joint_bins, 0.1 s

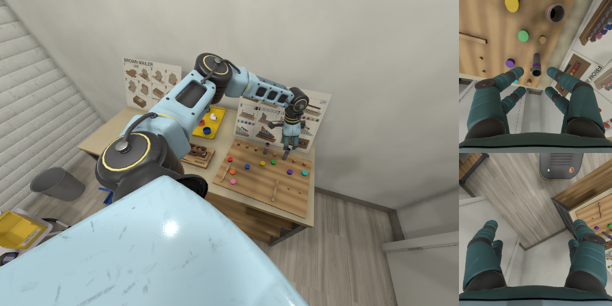R joints -12 123 36 120 128 -90 -46, 365 -263 406, 0 0 -100, 0 100 0, 112, tips 19 -66 131, 19 66 131, -19 66 131, -19 -66 131. L joints 95 41 -118 72 -73 57 70, 589 254 135, 13 -15 -98, 71 70 -1, 34, tips 19 25 131, 19 -26 131, -19 -24 131, -19 25 131. Torso joints 728. Base. Head 52 53. Camera 100 59 660, 37 48 -80, 79 -61 0

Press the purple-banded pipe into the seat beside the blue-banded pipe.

128 128 128 128 128 128 128 255 128 128 128 128 128 128 128 128 128 128 128 128 126 124 129 123 129 128 127 78 128 128 128 128 128 128 128 128 128 128 128 128 128 128 128 128 128 128
